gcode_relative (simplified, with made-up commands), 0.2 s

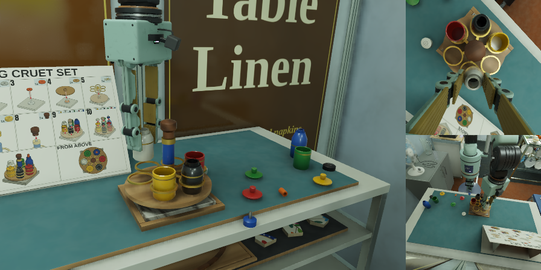R 819 252 155, 1 -1 -100, -58 82 -1, 45. Camera 174 451 381, 83 -45 -32, -47 -88 3

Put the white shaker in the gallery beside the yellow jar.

G91 G1 X-28.7 Y13.7 Z-6.1 A-0.3 B-0.2 C3.1 S41.0
